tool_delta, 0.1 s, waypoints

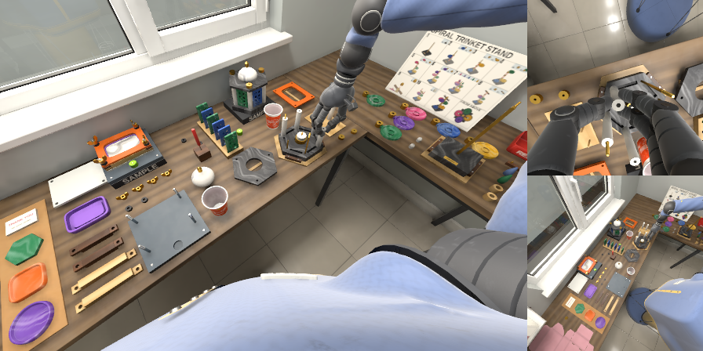R 226 529 569, -8 100 -5, -94 -10 -31, 6, tips 0 -14 176, 15 14 178, -15 14 177. Base. Camera 649, 0 83 56, 100 0 0

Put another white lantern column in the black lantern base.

R500500500500500500494t500503499i500497499m500497499 B500500500
